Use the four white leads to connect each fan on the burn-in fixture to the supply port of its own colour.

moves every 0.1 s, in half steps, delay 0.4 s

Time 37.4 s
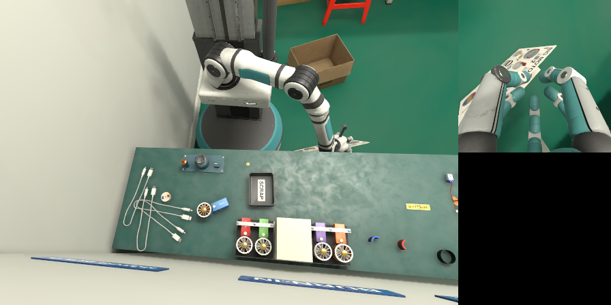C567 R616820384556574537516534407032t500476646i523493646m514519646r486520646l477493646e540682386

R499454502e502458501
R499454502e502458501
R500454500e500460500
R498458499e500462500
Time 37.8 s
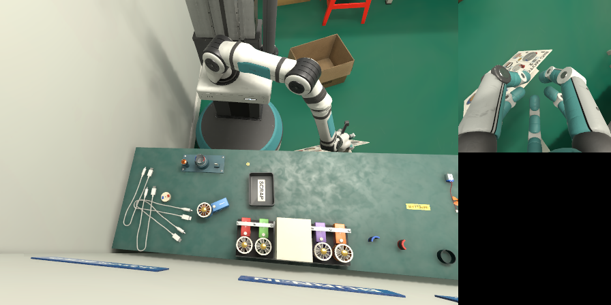C567 R616813384556574537516534407032t500476646i523493646m514519646r486520646l477493646e540676386

R497456501e500462500
R499460502e502466501
R499458502e502464501
R500454500e502458501
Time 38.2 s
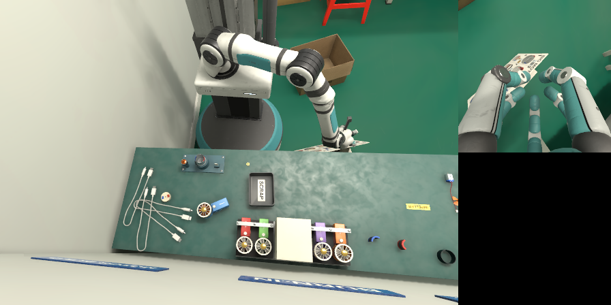C567 R616803384556574537516534407032t500476646i523493646m514519646r486520646l477493646e540666386

R498454499e502460501
R497456501e502460501
R499454502e502458501
R499450502e502456501
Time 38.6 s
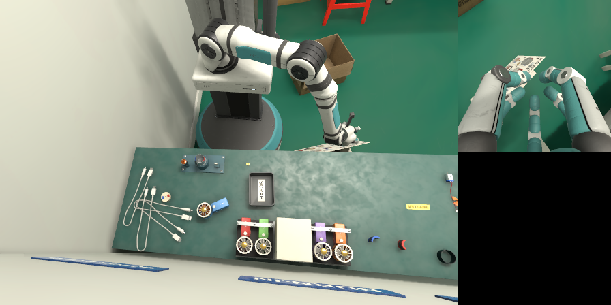C567 R616793384556574537516534407032t500476646i523493646m514519646r486520646l477493646e540655386

R499450502e500456500
R497454501e500460500
R497462501e502468501
R500460500e502466501
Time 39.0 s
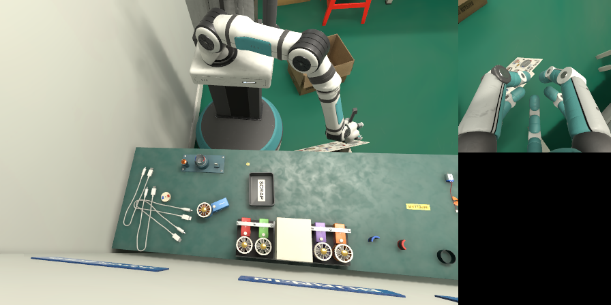C567 R616783384556574537516534407032t500476646i523493646m514519646r486520646l477493646e540645386

R500454500e502460501
R499452502e502458501
R497454501e502460501
R497454501e502458501
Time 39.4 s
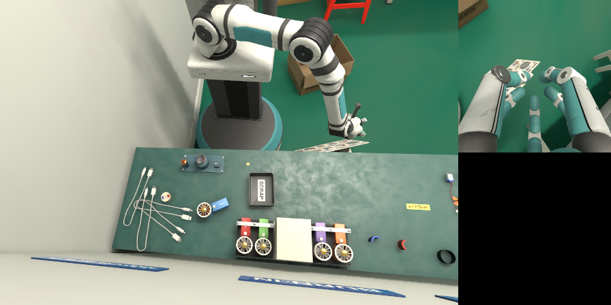C567 R616774384556574537516534407032t500476646i523493646m514519646r486520646l477493646e540636386

R497454501e502460501
R499454502e502460501
R499450502e502456501
R499452502e502458501
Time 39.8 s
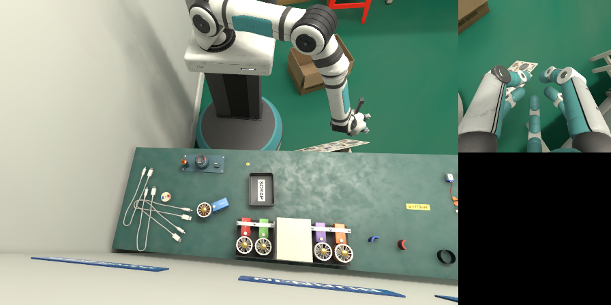C567 R616765384556574537516534407032t500476646i523493646m514519646r486520646l477493646e540629386

R497454501e502460501
R497454501e500458500
R498452499e500458500
R500454500e502460501
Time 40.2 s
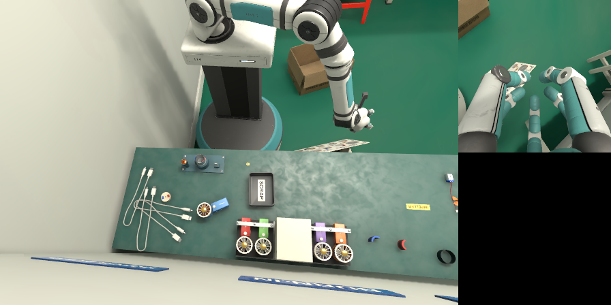C567 R616755384556574537516534407032t500476646i523493646m514519646r486520646l477493646e540619386

R499458502e502464501
R499466502e502470501
R497472501e502476501
R497478501e502482501
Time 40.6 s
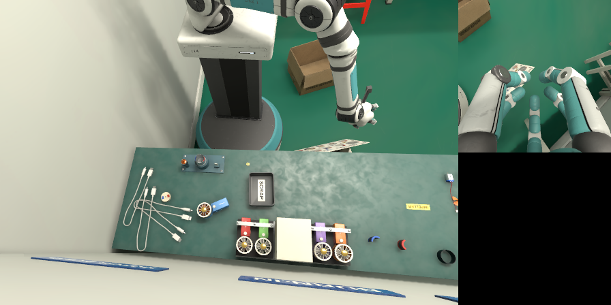C567 R616746384556574537516534407032t500476646i523493646m514519646r486520646l477493646e540609386

R499484502
R499490502
hold
hold
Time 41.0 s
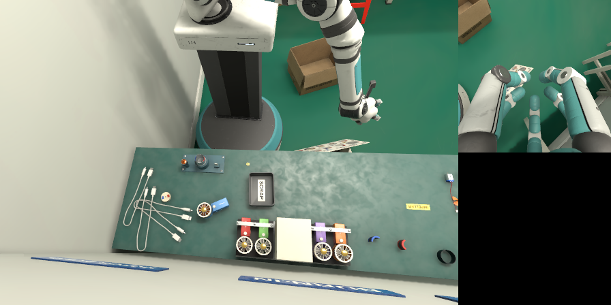C567 R616738384556574537516534407032t500476646i523493646m514519646r486520646l477493646e540601386

hold
Rt500499501i501499501m500501501l499499501
Rt500489504i515495505m506509504r494509504l485495505
Rt500468506i546485505m519527506r481527506l454485505
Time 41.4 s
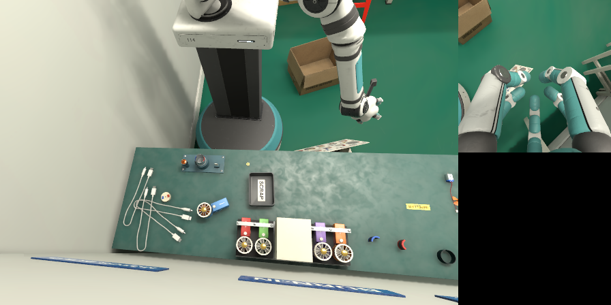C567 R616737384556574537516534407032t500476646i523493646m514519646r486520646l477493646e540600386

Rt500447503i566478496m530541503r469543503l434479496
Rt500449497i574476478m531543497r468544497l427476478
Rt500466494m522531494r478530494
Rt500483494i524492484m512516494
Rt500493497i509497492r496505497l490497492
